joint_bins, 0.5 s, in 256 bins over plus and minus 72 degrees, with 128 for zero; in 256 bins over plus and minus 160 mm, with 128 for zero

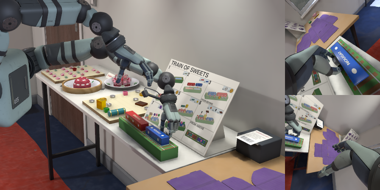R joints 152 11 49 88 55 -26 -14, 550 -89 328, 0 0 -100, 100 0 0, 81, tips 13 -10 103, 18 89 104, 3 90 105, -11 90 102. L joints 106 11 30 50 1 -49 -56, 640 111 65, -21 -2 -98, -58 80 11, 22, tips 13 -16 104, 12 -63 106, 6 -37 62, -8 -33 55. Torso joints 624. Base. Camera 729 -1238 685, -12 94 -33, 99 13 1

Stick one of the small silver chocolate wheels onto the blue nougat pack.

128 128 128 128 128 128 128 255 128 128 128 128 128 128 128 128 128 128 128 128 129 128 128 130 128 129 128 68 128 128 128 128 128 128 128 128 128 128 128 128 128 128 128 128
